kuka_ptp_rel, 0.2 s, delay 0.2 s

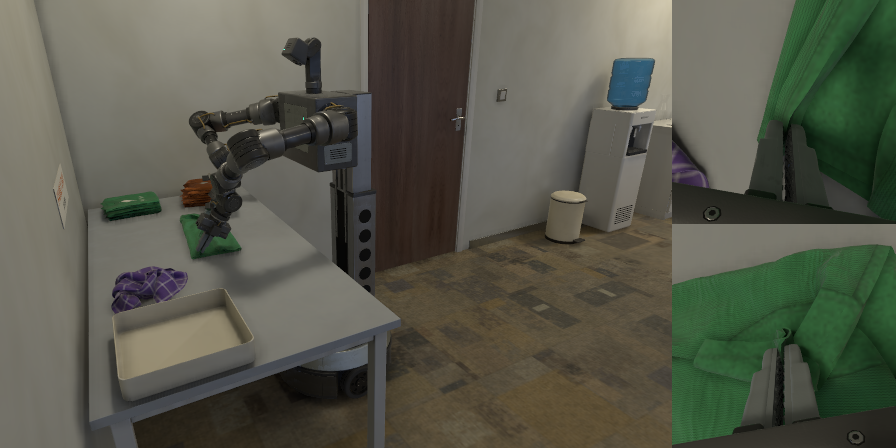R joints 82 34 -125 127 -51 -68 -9, 476 -228 817, 65 3 -76, -1 -100 -5, 4. L joints 88 17 -124 103 -42 -42 76, 574 106 809, 55 -13 -82, -83 -1 -56, 4. Torso joints 735. Base. Camera 835 1636 1454, -44 -82 -36, -88 48 -2

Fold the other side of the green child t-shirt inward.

R: PTP_REL {A1 -0.04, A2 -0.03, A3 -0.05, A4 0.14, A5 -0.22, A6 -0.17, A7 0.29}
R: GRIP(17.9)
L: GRIP(19.4)
